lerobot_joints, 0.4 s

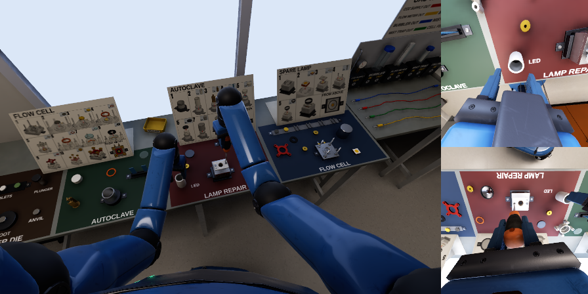R joints -23 36 74 0 -110 -4, 590 7 241, 0 0 -100, -46 89 0, 32. L joints -1 11 90 0 -101 -3, 506 211 113, 0 0 -100, -5 -100 0, 56. Torso joints 845. Base. Camera 101 4 910, 57 3 -82, 6 -100 0
{"right_j1.pos": -23.5, "right_j2.pos": 36.5, "right_j3.pos": 73.7, "right_j4.pos": 0.1, "right_j5.pos": -110.0, "right_j6.pos": -3.7, "right_grip.pos": 34, "left_j1.pos": -0.6, "left_j2.pos": 11.3, "left_j3.pos": 89.9, "left_j4.pos": 0.0, "left_j5.pos": -101.0, "left_j6.pos": -2.5, "left_grip.pos": 60, "t1.pos": 845.1, "forward.pos": 0.0, "left.pos": 0.0, "turn_left.pos": 0.0}

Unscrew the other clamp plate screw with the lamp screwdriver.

{"right_j1.pos": -23.7, "right_j2.pos": 36.3, "right_j3.pos": 73.5, "right_j4.pos": 0.2, "right_j5.pos": -109.7, "right_j6.pos": -59.4, "right_grip.pos": 0, "left_j1.pos": -0.6, "left_j2.pos": 11.4, "left_j3.pos": 89.7, "left_j4.pos": 0.0, "left_j5.pos": -101.0, "left_j6.pos": -2.5, "left_grip.pos": 60, "t1.pos": 844.8, "forward.pos": 0.1, "left.pos": 0.1, "turn_left.pos": 0.0}
